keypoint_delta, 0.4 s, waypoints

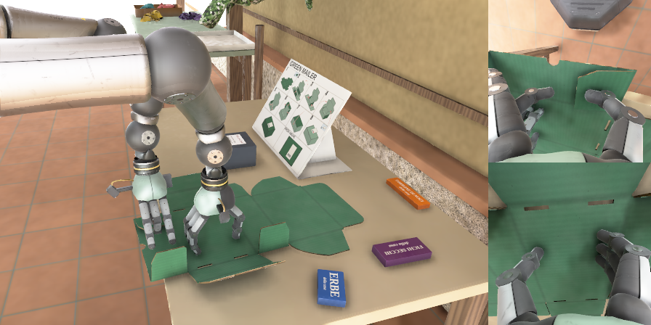R -61 611 773, -1 100 0, -93 -1 -38, 86, tips 0 -52 145, 23 50 146, 0 51 147, -23 51 146. L -211 610 804, 7 98 -20, -37 21 91, 44, tips 0 32 129, 23 -101 131, 0 -30 130, -23 -101 131. Base. Camera 631, 1 47 88, 100 -1 0

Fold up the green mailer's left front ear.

R498515500487499493515500505t500503500i500500501m500494501r500492501 L493474519503500494500501502t500497500i500498498m500501500r500498498 B499499500
